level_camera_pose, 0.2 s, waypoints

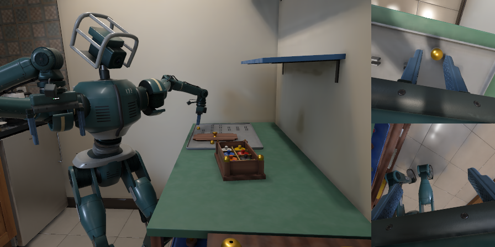R -361 172 691, 0 100 0, -80 0 -61, 110. L 70 388 1743, -17 98 2, 14 0 99, 36. Base. Camera 443, -1 22 98, 100 5 0
R410543423500600500420500439110 L517597686483598502514500599036 B500500500

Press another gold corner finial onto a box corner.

L516597688482598503512500599036
